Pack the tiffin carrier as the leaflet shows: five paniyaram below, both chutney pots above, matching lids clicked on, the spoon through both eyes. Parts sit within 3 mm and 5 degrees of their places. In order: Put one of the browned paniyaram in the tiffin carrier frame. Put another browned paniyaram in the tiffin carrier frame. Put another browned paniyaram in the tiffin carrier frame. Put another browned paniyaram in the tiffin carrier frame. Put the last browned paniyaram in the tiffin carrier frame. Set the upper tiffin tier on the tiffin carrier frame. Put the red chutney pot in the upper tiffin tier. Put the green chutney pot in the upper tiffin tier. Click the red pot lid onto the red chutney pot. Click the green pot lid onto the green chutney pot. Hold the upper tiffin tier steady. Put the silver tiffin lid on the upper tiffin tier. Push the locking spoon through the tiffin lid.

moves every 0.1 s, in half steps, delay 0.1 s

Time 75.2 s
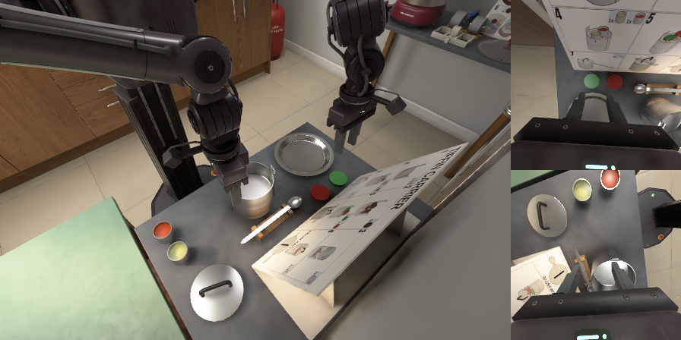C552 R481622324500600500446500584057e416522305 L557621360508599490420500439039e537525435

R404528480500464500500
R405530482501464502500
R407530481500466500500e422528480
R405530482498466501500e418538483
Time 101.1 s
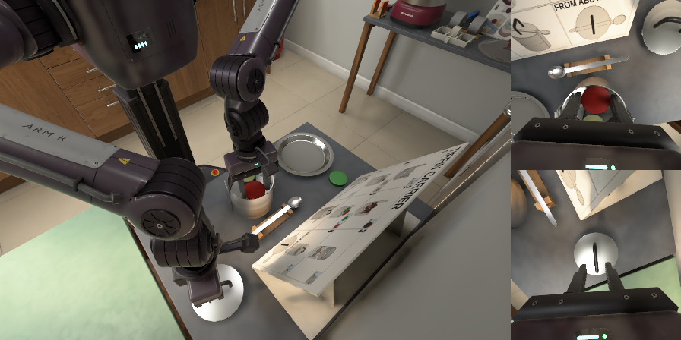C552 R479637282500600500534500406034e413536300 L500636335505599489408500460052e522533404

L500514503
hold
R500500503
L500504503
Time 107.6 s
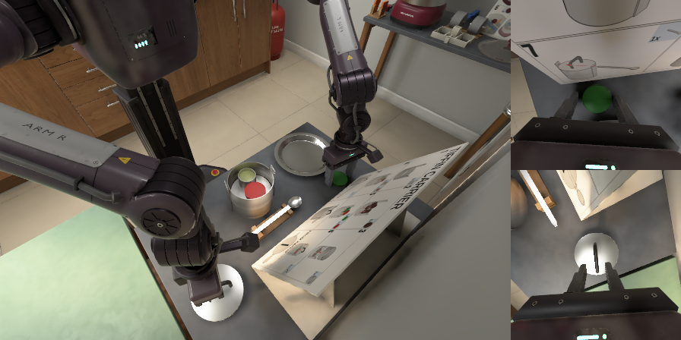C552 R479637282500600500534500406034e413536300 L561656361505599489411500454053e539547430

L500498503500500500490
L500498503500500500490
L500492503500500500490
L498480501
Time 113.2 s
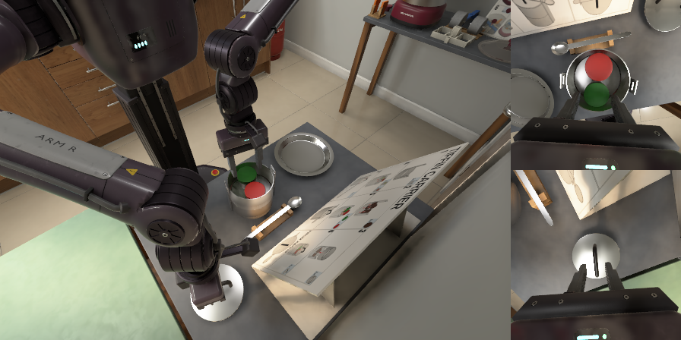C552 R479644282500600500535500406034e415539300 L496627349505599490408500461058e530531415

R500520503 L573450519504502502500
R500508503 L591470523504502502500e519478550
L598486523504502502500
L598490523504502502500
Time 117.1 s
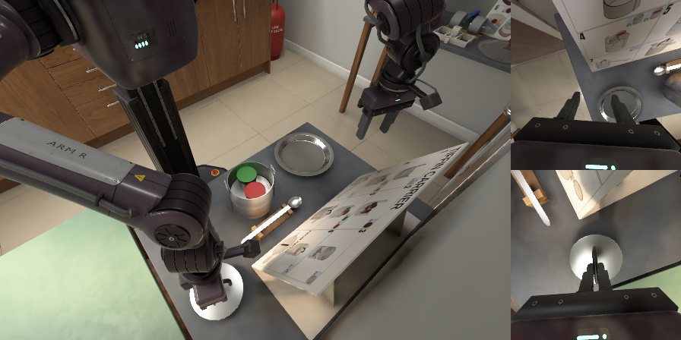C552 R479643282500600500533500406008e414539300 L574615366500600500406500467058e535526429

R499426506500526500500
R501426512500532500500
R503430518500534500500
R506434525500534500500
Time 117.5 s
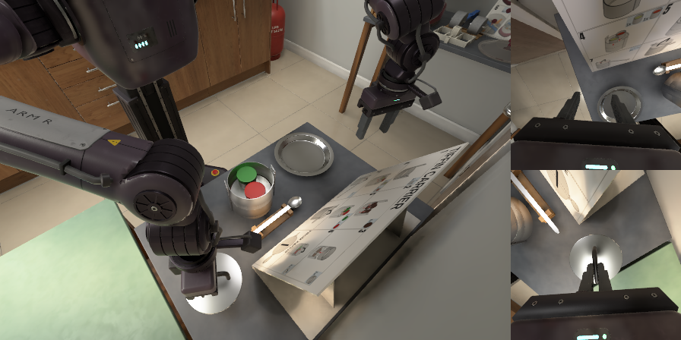C552 R480627284500600500511500401008e411532300 L574614366500600500406500467058e535526429

R509438536500534500500e506472508
R510444545500536500500e509462513
R513452552500536500500e515466514
R515462558500534500500e521472515
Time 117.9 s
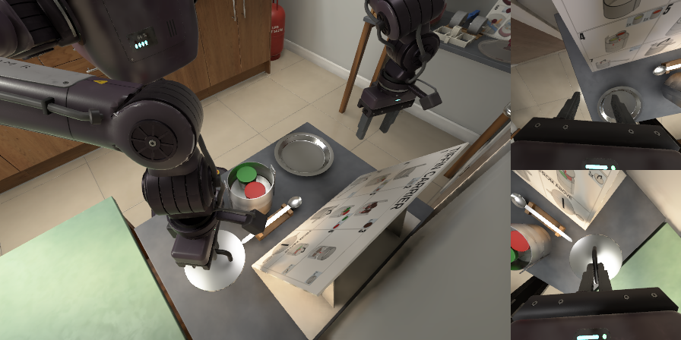C552 R482615293500600500483500401008e411525302 L574615366500600500406500467058e535526429

R517472564500534500500e525474517
R518480566503536500500e526476518
R519484568502536499500e528488514
R518488569500534500500e528496512
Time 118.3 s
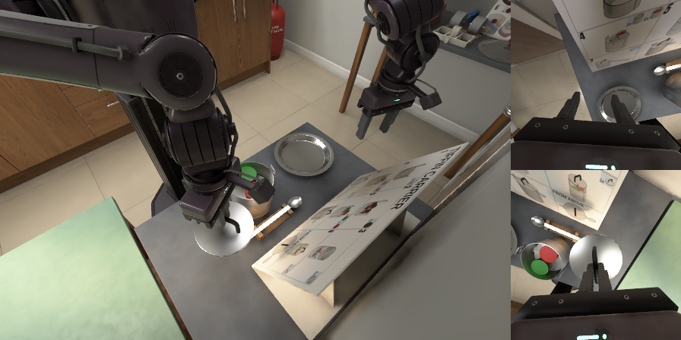C552 R487610307500600500457500410008e415520305 L574615366500600500406500467058e535526429

R516492567500534500500e533488518
R518494569500536500500e534488520
R518494569500536500500e535498517
R518494569502534499500e537494520
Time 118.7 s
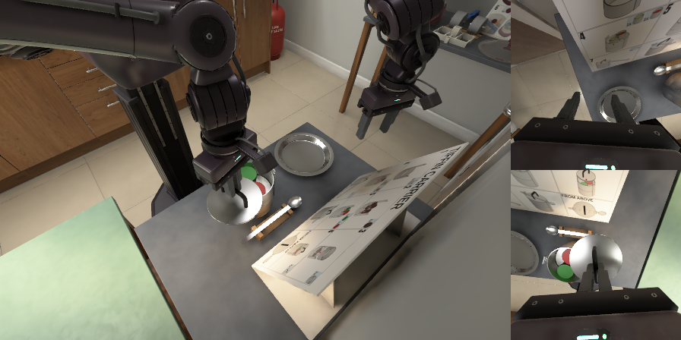C552 R491609322500600500434500424008e421518308 L574615366500600500406500467058e535526429

R518492569502534499500e538488525
R518492569500536500500e539496523
R517502564500536500500e540512518
R514520557500536500500e539522513
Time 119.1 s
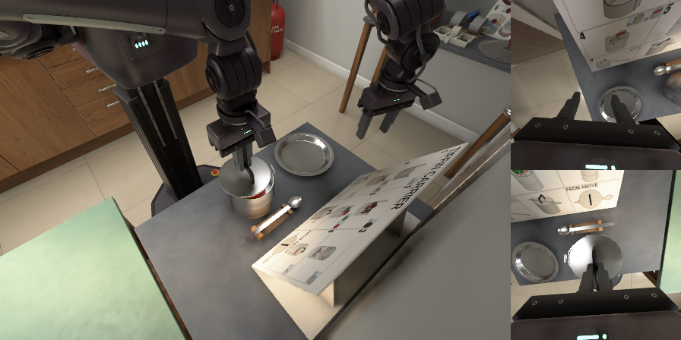C552 R496608337500600500417500445008e428517313 L574615366500600500406500467058e535526429

R509530540502530499500e531524509
R503530518502520499500
R497520502500512500500
hold
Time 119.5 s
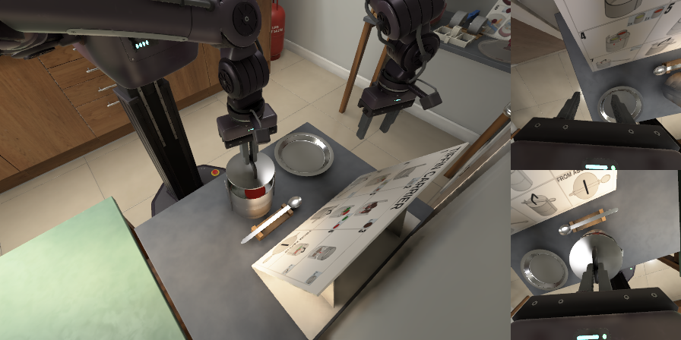C552 R497615343500600500408500460008e433521314 L574615366500600500406500467058e535526429

hold
hold
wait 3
R496498498
hold
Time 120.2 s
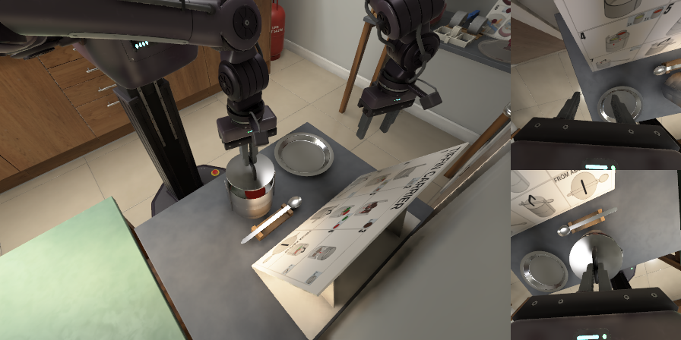C552 R497615342500600500408500460008e432521314 L574615366500600500406500467058e535526429

hold
hold
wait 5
R497506500
R496514498
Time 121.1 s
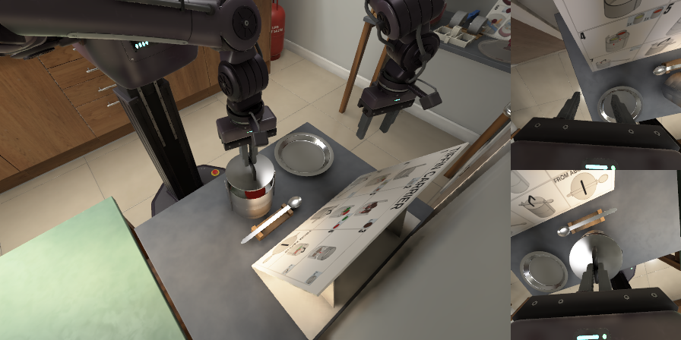C552 R497615342500600500408500460008e433521314 L574615366500600500406500467058e535526429

R497522500
R497528500
R497526500
R497518500
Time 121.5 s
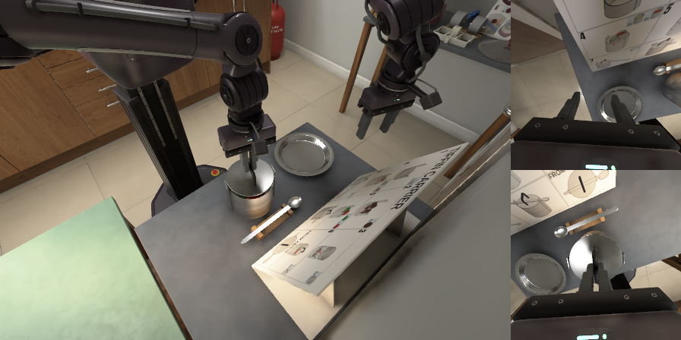C552 R497621342500600500408500460008e434524313 L574615366500600500406500467058e535526429

R497512502
R497508502
hold
hold
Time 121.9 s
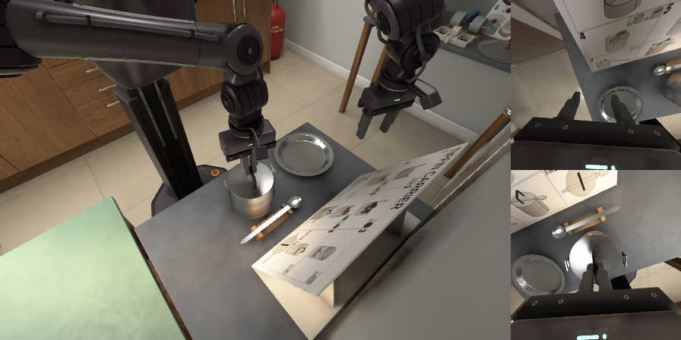C552 R497623342500600500408500460008e434526313 L574615366500600500406500467058e535526429

R497500500500500500538
hold
hold
hold
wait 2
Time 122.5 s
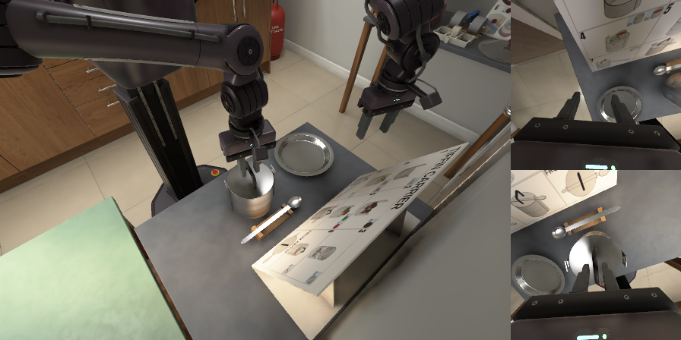C552 R497623342500600500408500460037e434526313 L574615366500600500406500467058e535526429

hold
hold
R497496500
R497486500
R498474501500498500500
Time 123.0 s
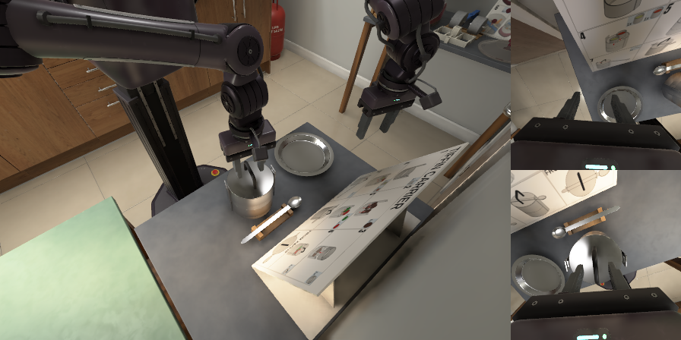C552 R497623342500600500408500460046e434525313 L574615366500600500406500467058e535526429

R498466501502488499500
R503462500500476497500
R513466498500468497500
R525476497502464499500
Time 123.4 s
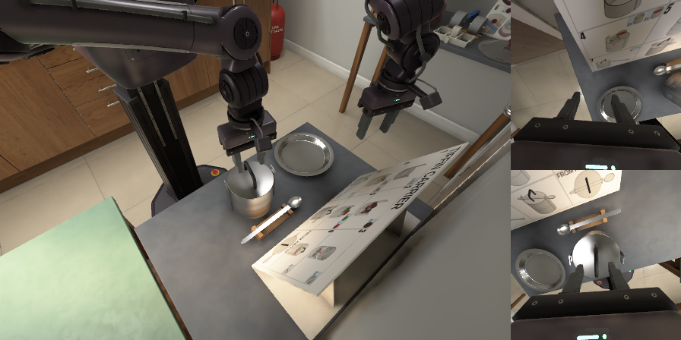C552 R498615342501600500414501449046e433521314 L574615366500600500406500467058e535526429

R534488495502464499500
R537498493500464497500
R535500494500464497500
R535500494502466499500
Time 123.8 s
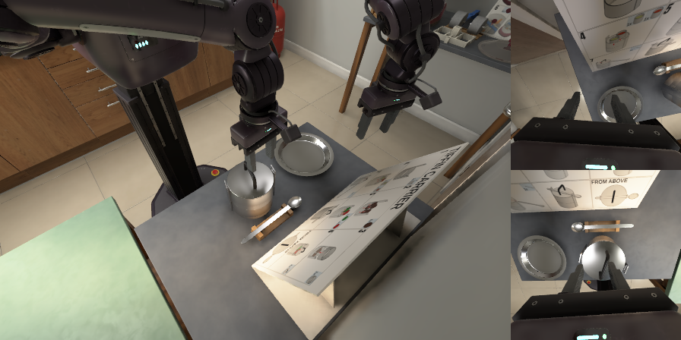C552 R506614340502600502432502427046e437520318 L574615366500600500406500467058e535526429

R535500494502466499500e532498531
R535502494502464499500
R535504494500464497500
R534508495500464497500
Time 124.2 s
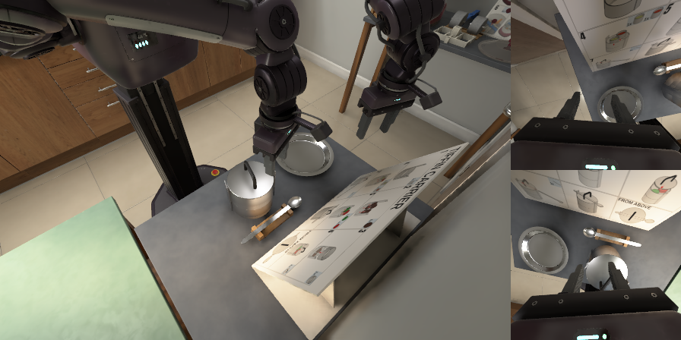C552 R515614339501600504455504411046e444519325 L574615366500600500406500467058e535526429

R533510494502466499500
R530516493502466499500
R526522496502464499500
R522528496503464498500
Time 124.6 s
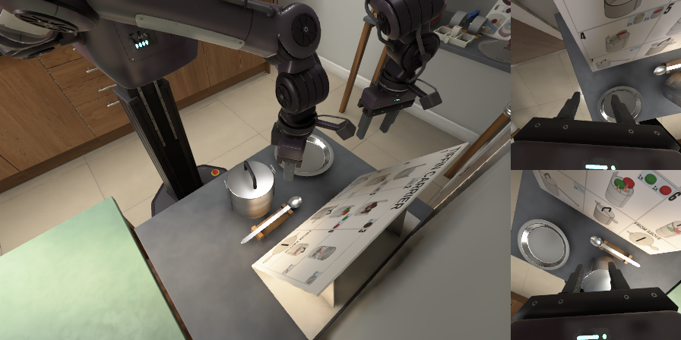C552 R523617338501600505481505402046e450522331 L574615366500600500406500467058e535526429

R516530498503464498500 L496498501
R509534499502466499500e525538517
R504536499502466499500e524546512
R502538499502464499500e521544512
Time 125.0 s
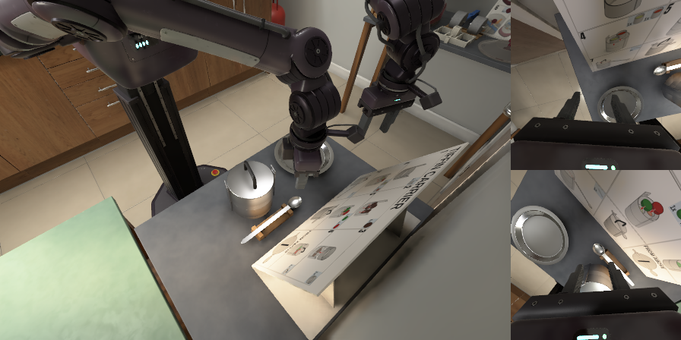C552 R527625338499600507508507401046e454529334 L574615366500600500406500467058e535526429

R500538500502464499500e518538514
R496538501503466500500e517536517
R494536502501466502500e515540511
R494536502500464500500e516544515
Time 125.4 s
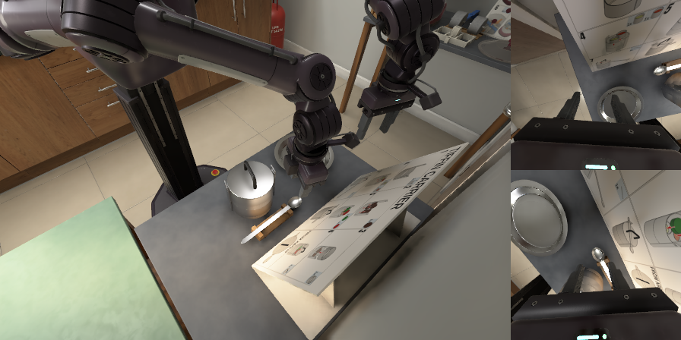C552 R527634337497600508535509407046e457536336 L574615366500600500406500467058e535526429

R494540499502464499500e513542518
R494536499503466500500e515538521
R494530502501472502500e516538523
R496520501500480500500e511532519
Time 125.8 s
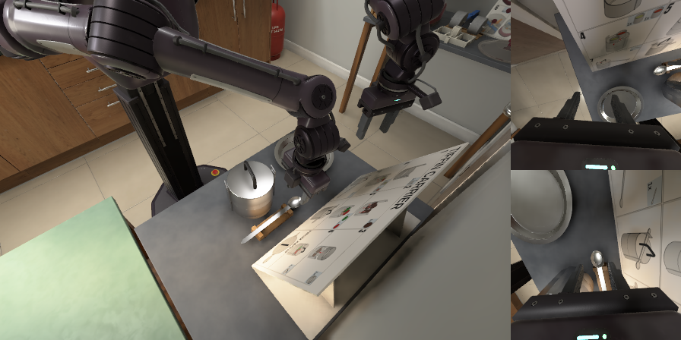C552 R527642337494599509558511420046e459543339 L574615366500600500406500467058e535526429

Re507522513
R494500499
R494500499500500500500
hold
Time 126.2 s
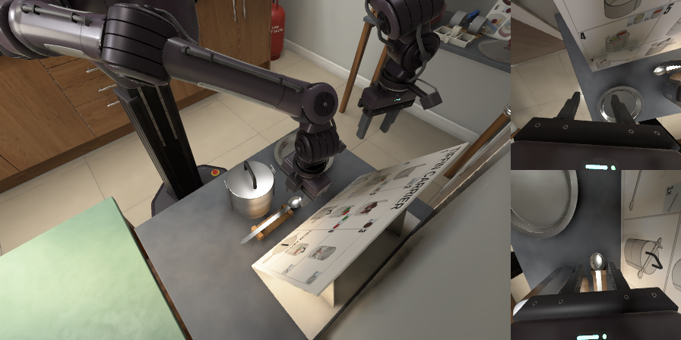C552 R527644337493599508563511423046e460546340 L574615366500600500406500467058e535526429

hold
R494498502
hold
R494502499
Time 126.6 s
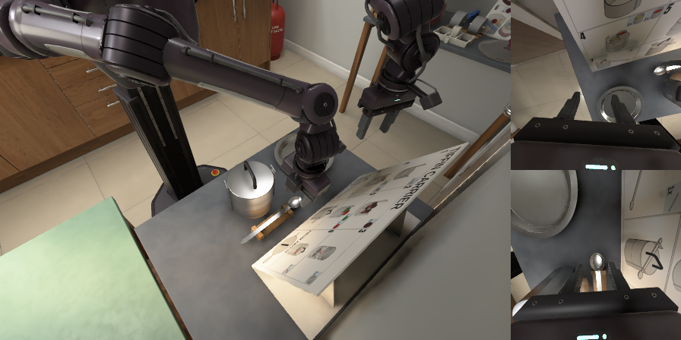C552 R527644338493599508564511424046e460546340 L574615366500600500406500467058e535526429

R494510499
R494522502e505532514
R494534502e506542518
R496534501e504538519
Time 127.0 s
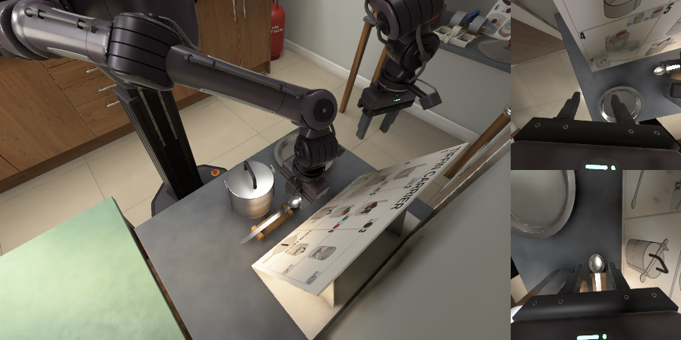C552 R527650337493599508564511424046e461550341 L574615366500600500406500467058e535526429

R494524499e505528516
R493512500e504518512
Re504510509
R493500500
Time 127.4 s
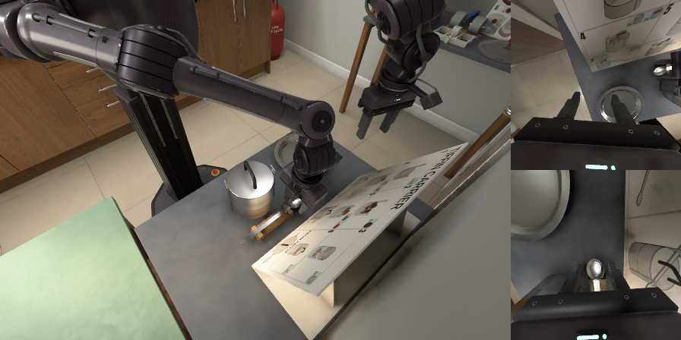C552 R527653337493599508564511424046e461553343 L574615366500600500406500467058e535526429

hold
hold
R496498501
R496498501500500500460
R494498502500500500460
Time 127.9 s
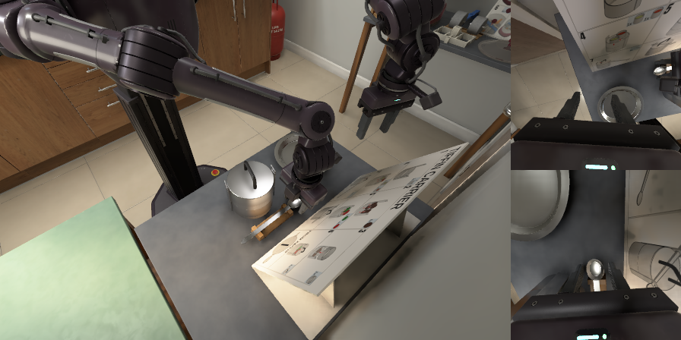C552 R527653337493599508564511424046e461554343 L574615366500600500406500467058e535526429

R493498500499500498460
R493498500499500498461
hold
hold
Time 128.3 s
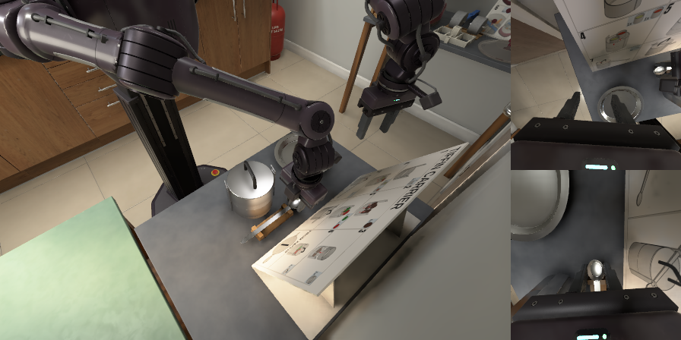C552 R527653337493599508564510424029e461553342 L574615366500600500406500467058e535526429

R494494502
R493482500
R494466499
R494432499
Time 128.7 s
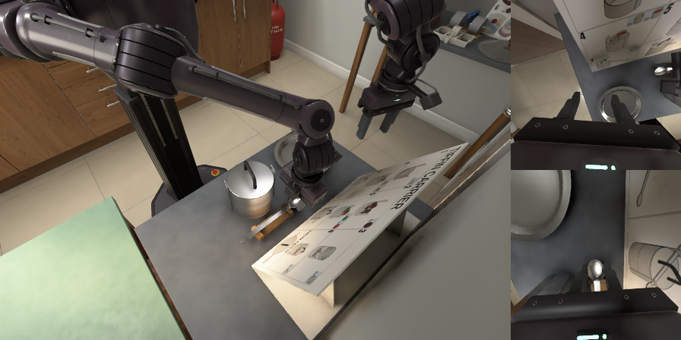C552 R527651337493600508564510424029e460550341 L574615366500600500406500467058e535526429

R493404500
R493394500501500502500
R492400503501502502500
R493422500501514502500
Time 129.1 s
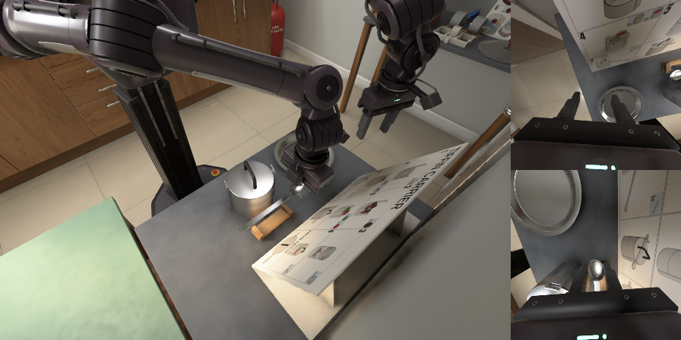C552 R527631337494599508564510423029e458536337 L574615366500600500406500467058e535526429

R490446500501528502500
R487458499500534500500
R482462496500536500500
R472468496500538500500e475480469
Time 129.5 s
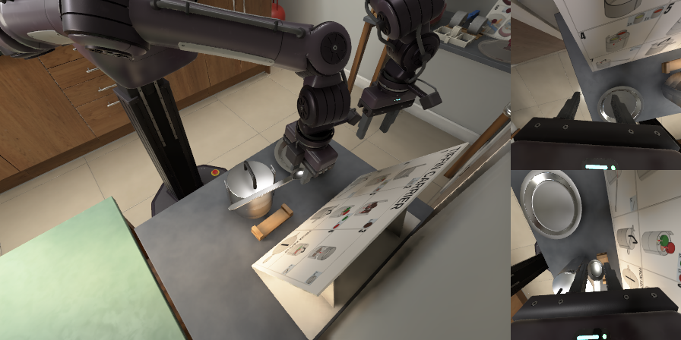C552 R526619337495599509546510412029e454530333 L574615366500600500406500467058e535526429

R464474494500538500500e467474465
R460484492500536500500e466482463
R458492493500536500500e465492461
R457498492501538502500
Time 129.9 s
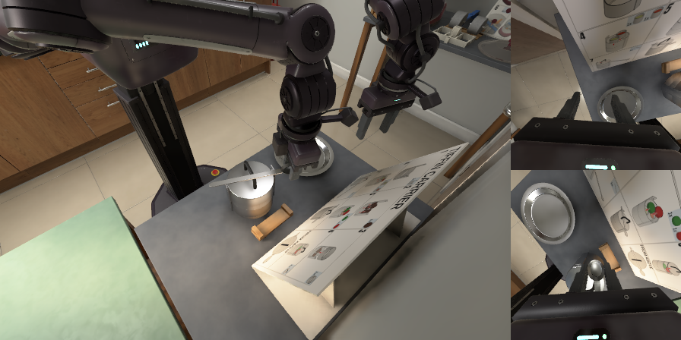C552 R519614336498600510519510402029e445525323 L574615366500600500406500467058e535526429

R457502492501538502500
R457504492500536500500
R457504492500536500500
R457502492500536500500e463496473
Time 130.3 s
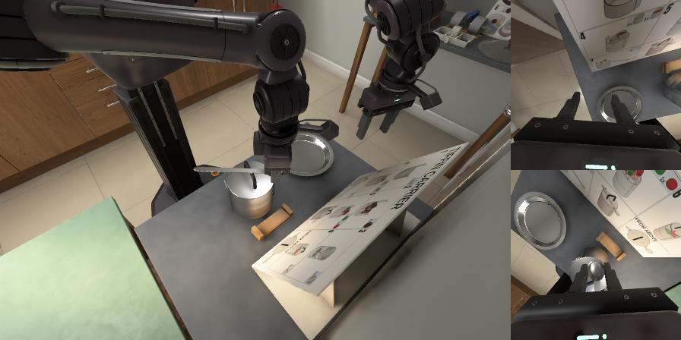C552 R510615334501599510490510401029e436527314 L574615366500600500406500467058e535526429

R459502490500536500500e464492477
R459502490500538500500e465502476
R457504492501538502500e464510474
R457504492501536502500e464508477
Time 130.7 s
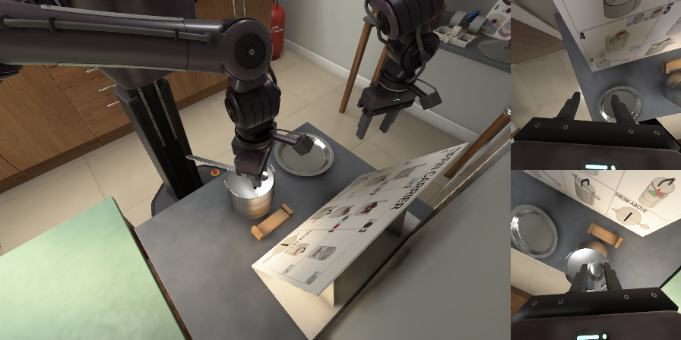C552 R501616331504599509462510408029e427527308 L574615366500600500406500467058e535526429

R459504490500536500500
R459502490500536500500
R457502492500536500500
R460504492500536500500
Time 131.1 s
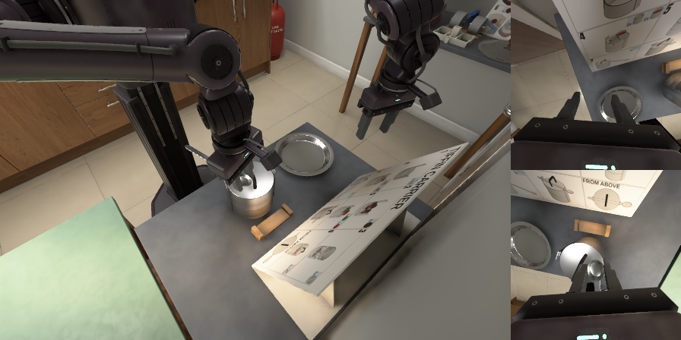C552 R492617329507599508438510423029e417529303 L574615366500600500406500467058e535526429

R460504492500536500500
R459504490501538502500
R457504492501538502500
R457502492500536500500e464502491
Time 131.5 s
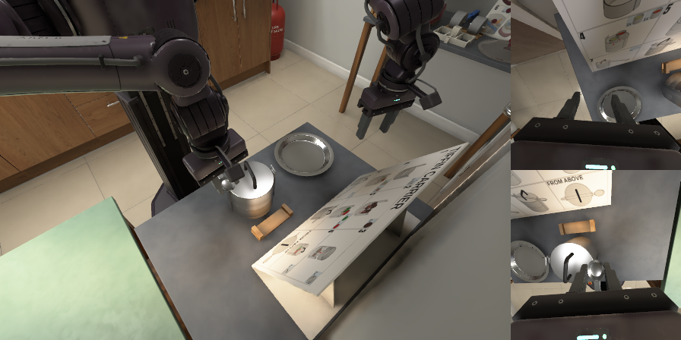C552 R483618327508599506418510444029e408531299 L574615366500600500406500467058e535526429

R459502490500536500500e465486496
R460502492500536500500e469490498
R460504492500536500500e464502494
R459504490500536500500
